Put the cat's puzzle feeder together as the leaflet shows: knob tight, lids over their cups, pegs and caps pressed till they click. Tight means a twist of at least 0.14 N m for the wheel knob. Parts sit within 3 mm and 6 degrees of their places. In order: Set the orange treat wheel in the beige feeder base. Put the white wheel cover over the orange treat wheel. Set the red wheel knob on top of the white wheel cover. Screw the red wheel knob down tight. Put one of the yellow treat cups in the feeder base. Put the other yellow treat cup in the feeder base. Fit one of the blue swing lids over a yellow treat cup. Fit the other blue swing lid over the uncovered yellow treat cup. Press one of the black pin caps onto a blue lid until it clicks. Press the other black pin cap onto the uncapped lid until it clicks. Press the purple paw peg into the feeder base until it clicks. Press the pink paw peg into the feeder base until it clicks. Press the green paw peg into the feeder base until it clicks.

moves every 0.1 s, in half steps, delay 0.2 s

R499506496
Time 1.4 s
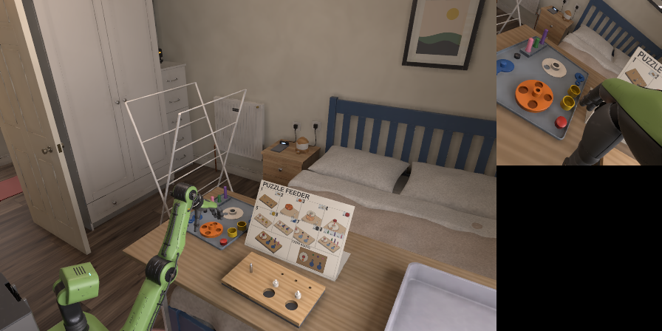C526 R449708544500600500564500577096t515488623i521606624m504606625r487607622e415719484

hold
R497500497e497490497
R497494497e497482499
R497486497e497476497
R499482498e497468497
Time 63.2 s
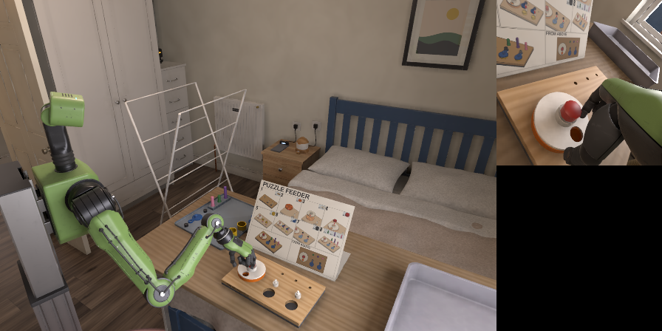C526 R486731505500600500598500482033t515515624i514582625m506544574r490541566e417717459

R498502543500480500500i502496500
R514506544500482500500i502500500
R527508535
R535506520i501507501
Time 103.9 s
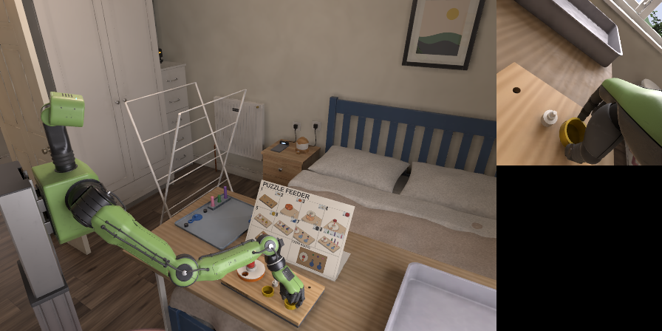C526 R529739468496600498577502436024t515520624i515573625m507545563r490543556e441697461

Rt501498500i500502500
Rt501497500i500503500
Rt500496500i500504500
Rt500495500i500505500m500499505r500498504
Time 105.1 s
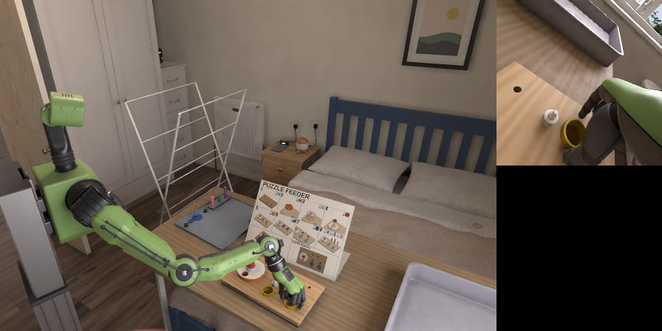C526 R529739468496600498577502436035t515513624i515581625m506543573r490540565e441697461

R501462502
R500476500500504500500
R500490500
hold
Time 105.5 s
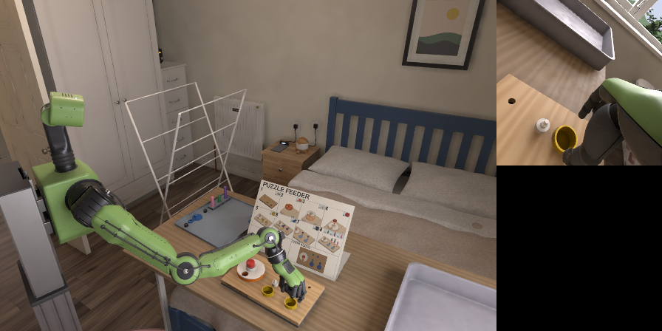C526 R529730468496600498575502434035t515512624i515581625m506543574r490540566e442694460

hold
Rt500499500i501502500m500500501
Rt500494501i502508501m499501512
Rt500485501i505516501m498515535
Rt500480499i506520499m499537546
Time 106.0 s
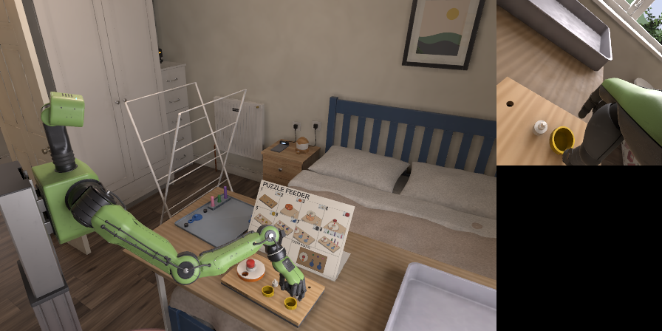C526 R529729468496600498574502433036t515512625i515582626m506543575r490540566e443694460

Rt500482498i506513499m501557536
Ri504508498m502542517
Rm501527502
Ri501503499m500511499
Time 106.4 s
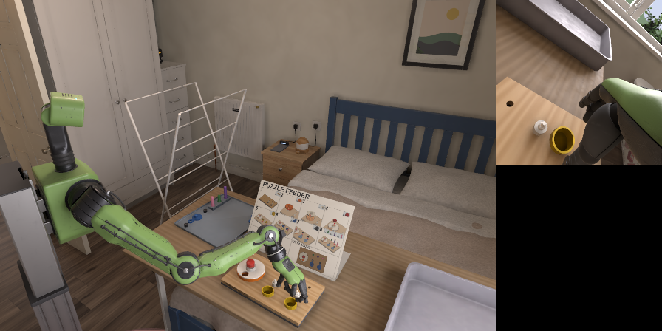C526 R529729468496600498574502433091t515490624i522603625m505589626r490540566e443694460

hold
R501494502
R498484505
R488476519t500514502i500491501m500492500
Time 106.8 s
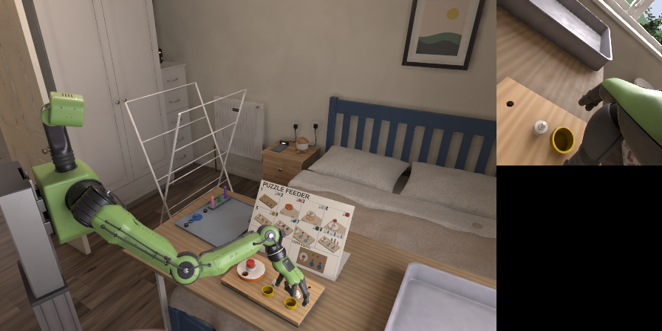C526 R529729468496600498574502433096t515488623i523605624m506606626r490540566e443694460

R474474539501500497500t500518502i500488501m500489500
R468482547500492500500i500488500m500489500
R474492541495478504500t500511500i500489500m500489500
R475498543492470507500t500511500i500489500m500488500
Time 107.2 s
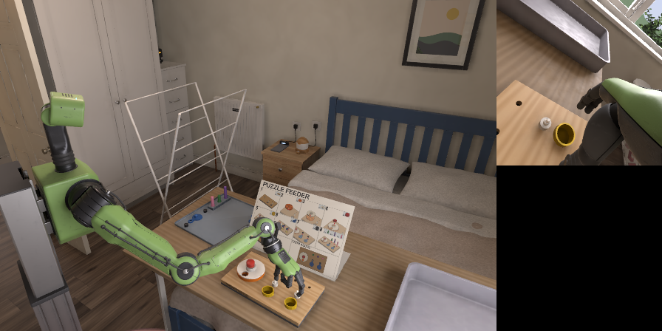C526 R525723474497600499575501434079t515502625i523595626m506597626r490540566e442695460

R468500554493466505500t500513500i500488500m500488500
R458502566495466504500t500511500i500489500m500488500
R450504575498466501500t500509500i500488500m500488500
R448504580500466500500t500509500i500488500m500487500
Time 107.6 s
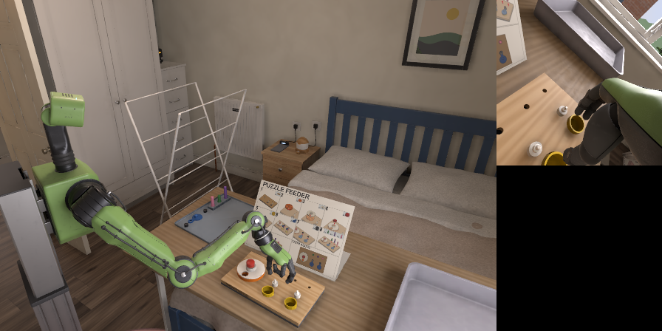C526 R518722484495600493588501453051t515516625i523581625m506583626r490540566e439699462

R448502580502466499500t500501499i500498499m500498499
R448502580502466499500t501507498i500497499m500496498r500500498
R446504581503464501500t500500499i500499500m500499500r499500500
R448504580504466501500t500505500i500496500m500495500r500500499
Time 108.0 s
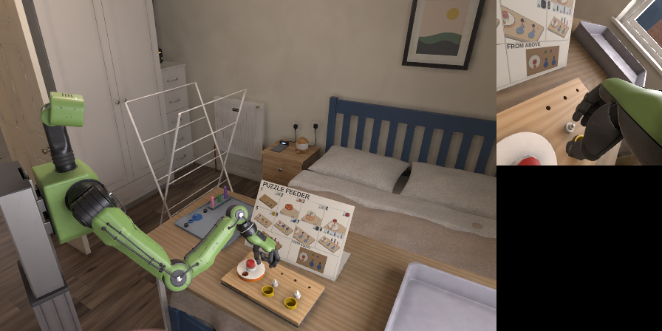C526 R506722501498600492597500478033t515523624i523570625m506572625r490540566e433706465

R448504580506466500500t500507499i500495499m500495499r500500497
R446502581504466501500t501509498i500495499m500495498
R446502581504466501500t500498501i500501501m500500501r500500502
R446504581504466501500t500499501i500500501m500500501r500500502
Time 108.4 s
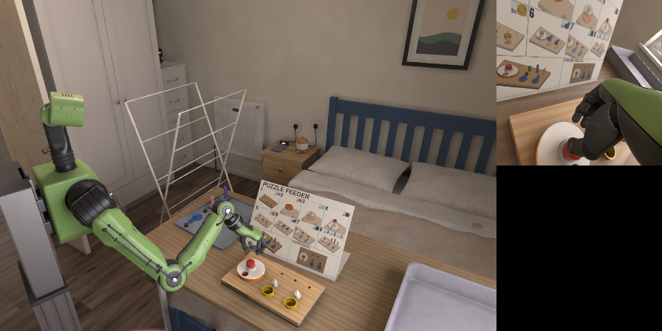C526 R494722517500600494600500504021t515530623i523566624m506566624r490540563e426713472

R447504578504466501500t499494502i500502501m500502502r500500503
R447504578504466501500m500501500
R447502578504466501500
R454502567500466500500
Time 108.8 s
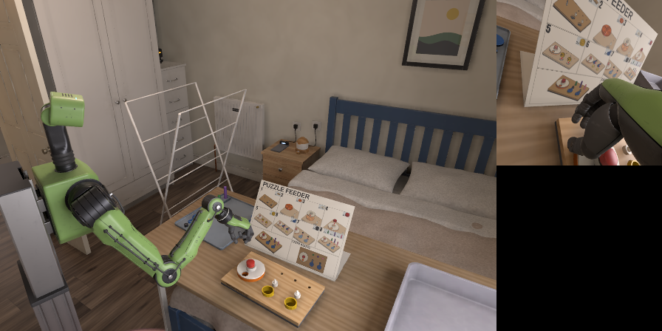C526 R482722534501600498595500531023t515528624i523566625m506567625r490540566e419718483

R467504550495466498500
R470510542497472499500
R467518546503484503500
R472524540506492506500
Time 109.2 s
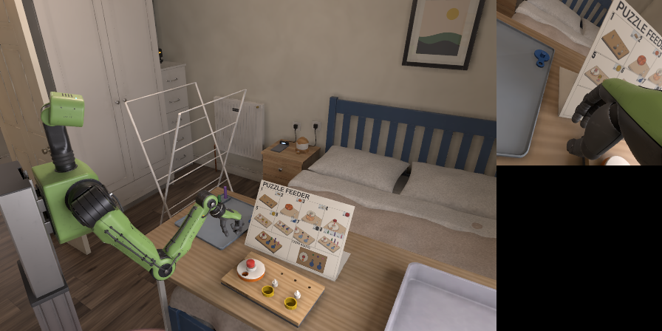C526 R474723547502600497584500554026t515527625i523567626m506567625r490540566e412720493

R483526525506498504500
R493522511
hold
hold
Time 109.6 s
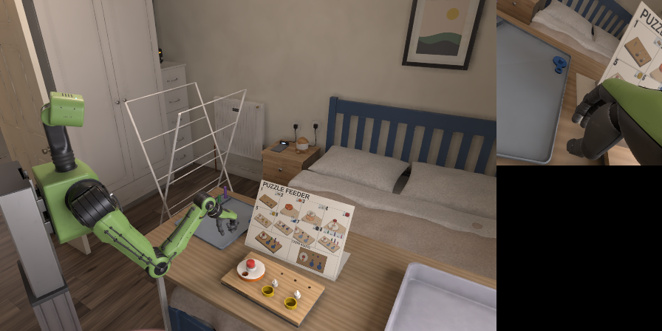C526 R469727554499600501581500558026t515527625i523567626m506567625r490540566e406721498

R499502503
hold
B500500503
B500500513
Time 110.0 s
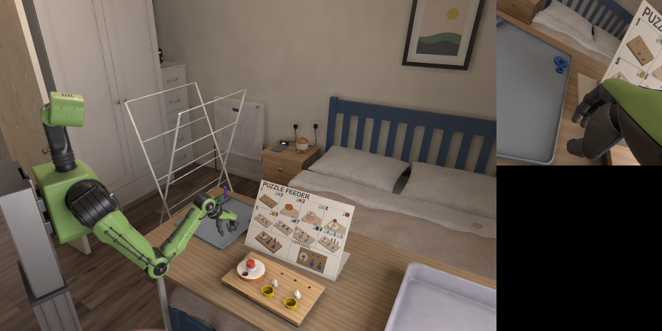C526 R468728554499600501581500558026t515527625i523567626m506567625r490540566e405722498

B500500529
R499502503500500500500 B500500544
R498502505 B500500555
B500500563
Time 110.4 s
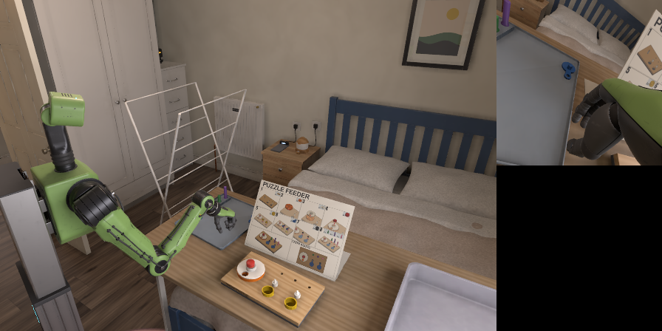C526 R465728562499600501578500563026t515527625i523567626m506567625r490540566e405722501

B500500569
B500500571
B500500569
B500500564
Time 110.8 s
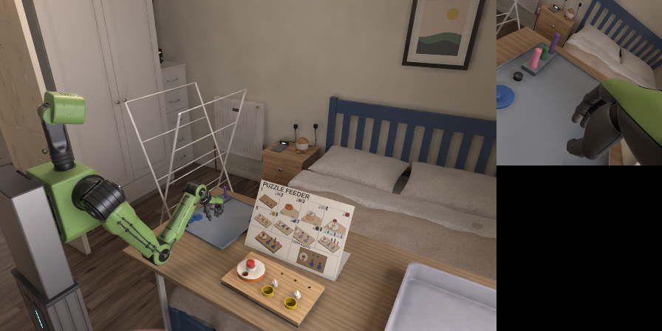C526 R449728587498600501563500577026t515527625i523567626m506567625r490540566e403722514

B500500556
B500500545
B500500531
B500500517
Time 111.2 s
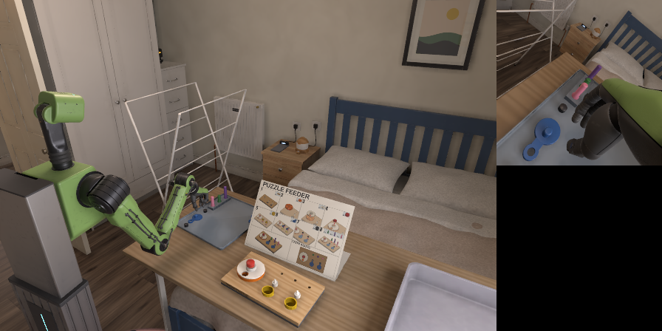C526 R430728607498600500548500588026t515527625i523567626m506567625r490540566e398722528

R501502497
hold
hold
hold
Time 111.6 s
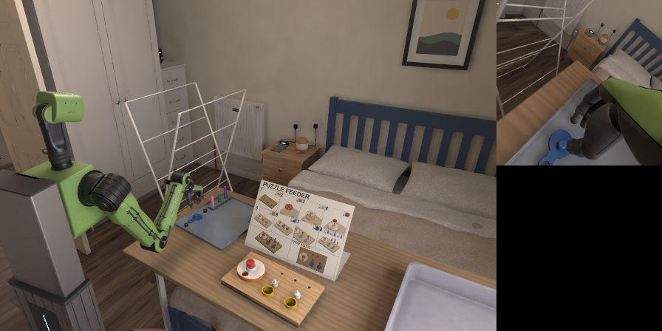C526 R426728611498600500544500590026t515527625i523567626m506567625r490540566e396722531

hold
R500510500
R500522500
R501538497499498498500
R501550497499496498500
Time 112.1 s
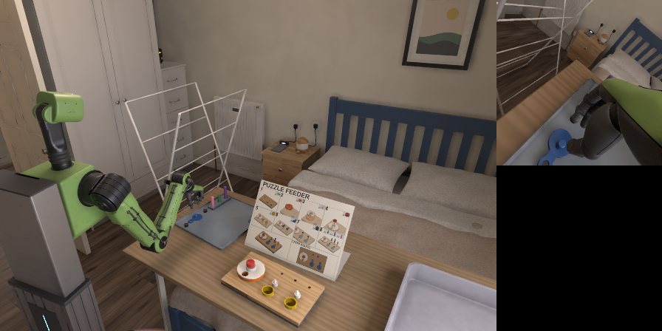C526 R426728611498600500544500590026t515527625i523567626m506567625r490540566e396722531

R500552500
R500548500499498498500
R500538500
R500524500
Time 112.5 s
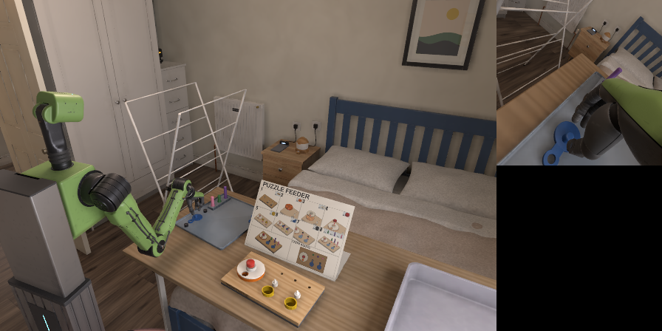C526 R426738610499600500543500590026t515526625i523567626m506567625r490540566e395724527

R498512501
hold
hold
R500502500t500506500i500495500m500497501
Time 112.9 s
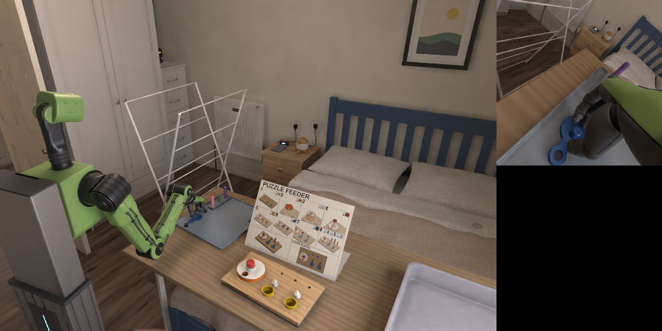C526 R426743610500600500542500591026t515526625i523567626m506567625r490540566e394725525

Rm500496501
Rt500506500i500494500m500495500
Rt500506500i500494500m500494500
Rt500505500i500494500m500494500
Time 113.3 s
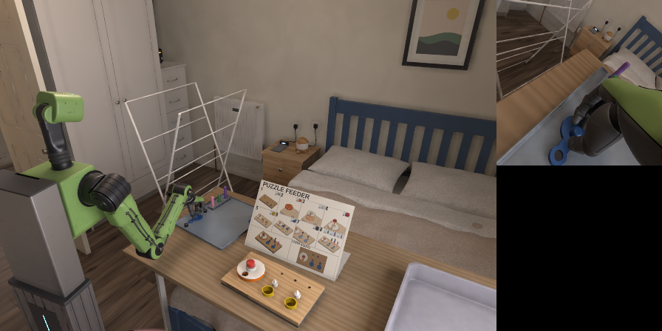C526 R426743610500600500542500591017t515531625i523562626m506564626r490540566e394725525

Rt500505500m500494500
Rt500503499i500498499m500499499
Rt501508497i499497498m500498498r500500498
Rt501510496i499496498m500497497r500500497
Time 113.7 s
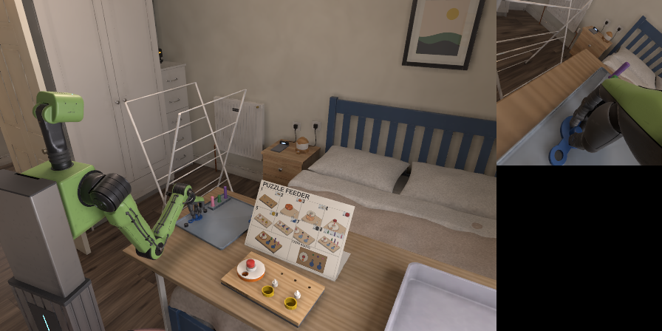C526 R426743610500600500542500591009t515535625i524558626m506559626r490540566e394725525

Rt501509497
R500502500i499495498m500495498r500500497
Ri499495499r500500497
hold
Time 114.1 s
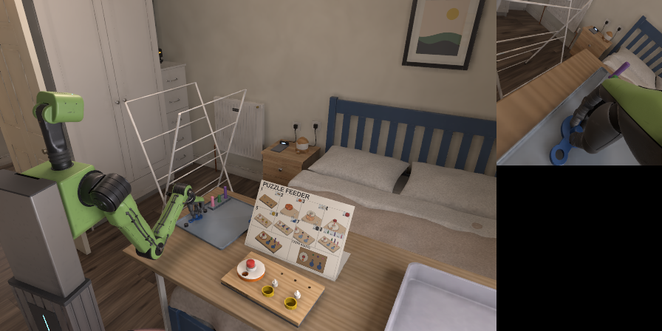C526 R426743610500600500542500591007t515536624i524558625m506560625r490540563e394725525

R500500500r500500497
R502490499
R506478500500502500500r500501497
R523466494500510500500
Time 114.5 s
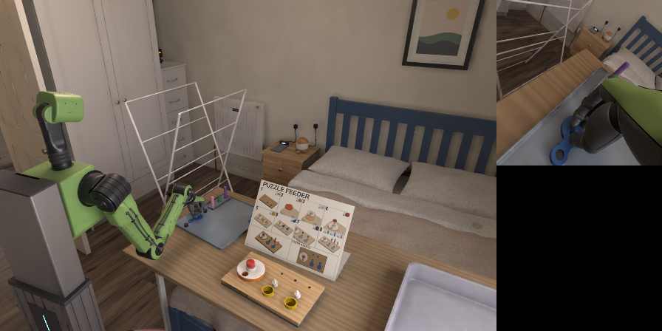C526 R426743610500600500542500591007t515536624i524558626m506559625r490540560e394725525

R545454488500520500500
R558450484500526500500r500501499
R560452483500526500500
R546464486500520500500
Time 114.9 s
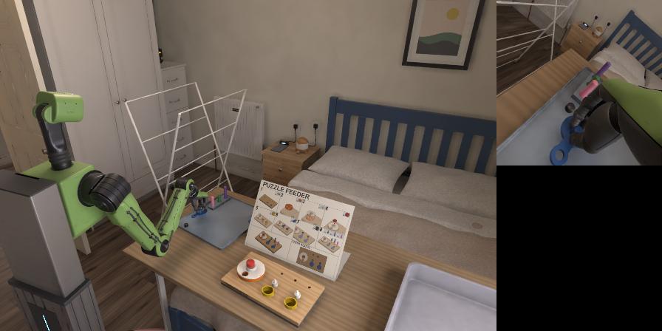C526 R433734608500600500551500586007t515536624i524558626m506559625r490541557e399723526

R527478493500512500500r500501499
R512490498
R504498499
R501502497499500498500
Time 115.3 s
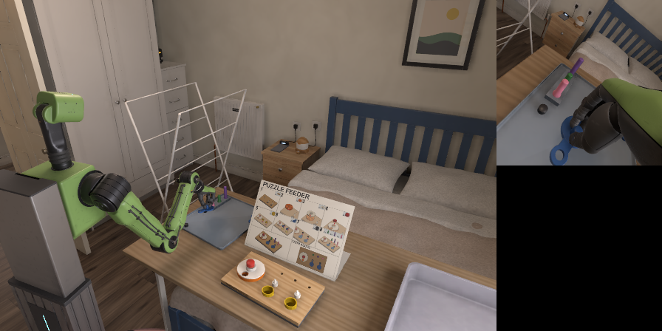C526 R441727606500600500562500579007t515536624i524558626m506559625r490543556e408720528

R502504499
hold
hold
B500500493
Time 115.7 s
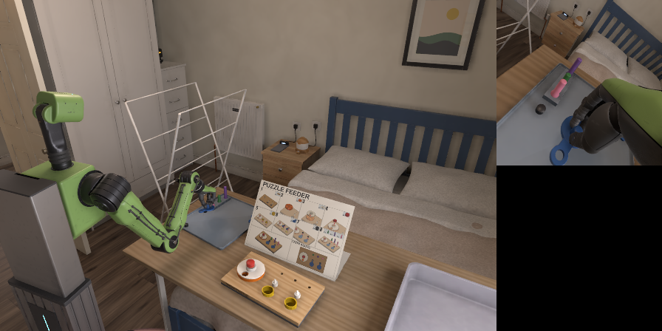C526 R442727606500600500562500579007t515536624i524558626m506559625r490543556e408720528

B500500481
R499502498 B500500466
R501502497500502500500 B500500453
B500500443
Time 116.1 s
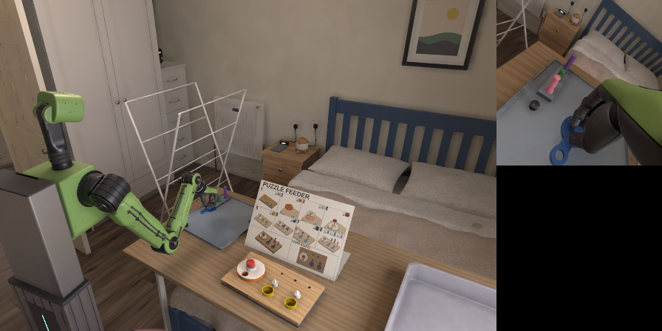C526 R446727602500600500565500576007t515536624i524558626m506559625r490543556e409720526

B500500435
B500500430
B500500428
R499502498 B500500429
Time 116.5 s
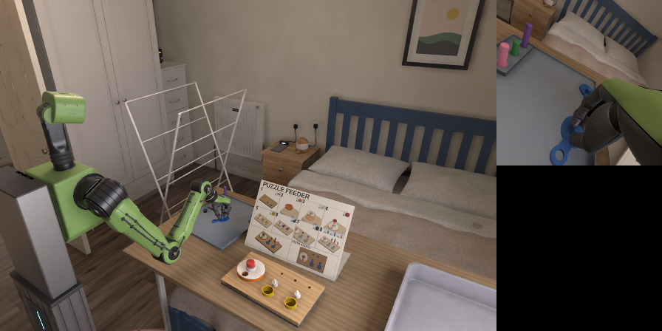C526 R463727579500600500578500563007t515536624i524558626m506559625r490543556e413720513

B500500431
B500500437
R499500503 B500500446
B500500457
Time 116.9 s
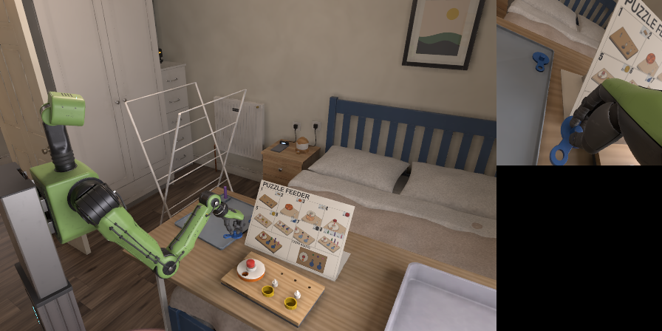C526 R478727549500600500590500544007t515536624i524558626m506559625r490543556e414720495

B500500470
B500500483
R499502504
hold
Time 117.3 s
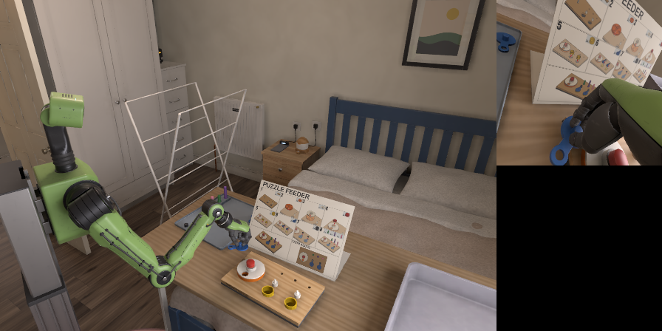C526 R483726532500600500594500533007t515536624i524557626m506559625r490543556e413720484

hold
hold
R500502500500500500500
hold
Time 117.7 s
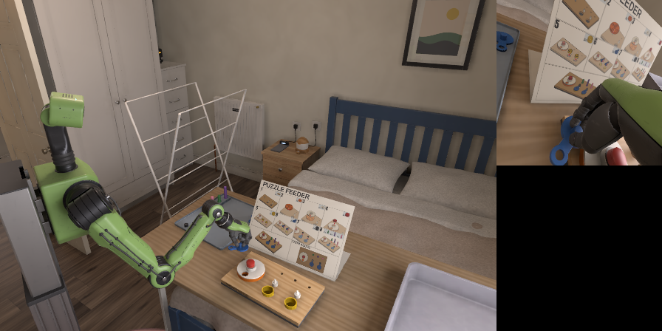C526 R483726532500600500594500533007t515536624i524557626m506559625r490543556e413720484

hold
R502492499
R508480493497502499500
R522478479495506498500
R535482466493512498500
